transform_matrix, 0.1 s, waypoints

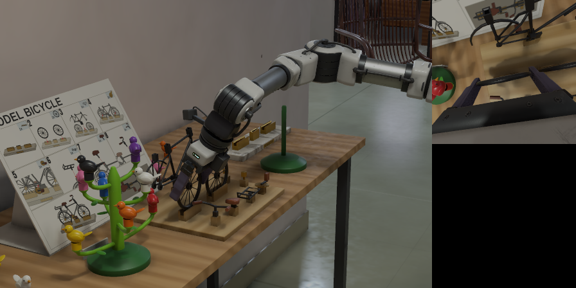R 756 418 83, 49 0 -87, -1 -100 0, 103. Camera -1 1675 637, 46 -84 -30, -88 -48 -2
matrix: 0.870 -0.010 0.492 0.756 -0.010 -1.000 -0.003 0.418 0.492 -0.003 -0.870 0.083; gripper: 0.103

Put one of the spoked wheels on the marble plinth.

matrix: 0.870 -0.011 0.493 0.759 -0.011 -1.000 -0.003 0.418 0.493 -0.003 -0.870 0.141; gripper: 0.094
